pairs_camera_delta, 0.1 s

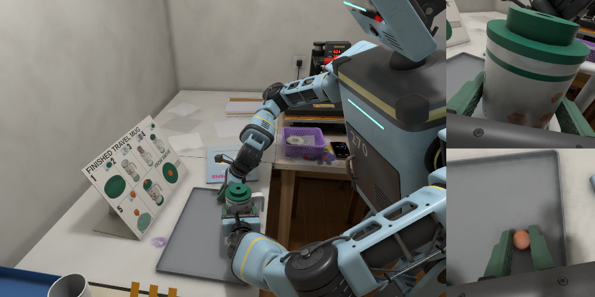R -10 179 1125, -48 74 46, 4 -51 86, 22. L 51 194 973, -2 -37 93, 100 -5 1, 82. Base. Camera 755, -4 -86 -51

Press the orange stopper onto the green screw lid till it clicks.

R: position x=-1 y=+1 z=+1 rotation rx=-0.1 ry=+0.1 rz=+0.0 grip=-22 | L: position x=+0 y=+3 z=+1 rotation rx=-0.3 ry=-0.1 rz=-0.1 grip=-10 | base forward=+0 left=+0 turn_left=+0.0
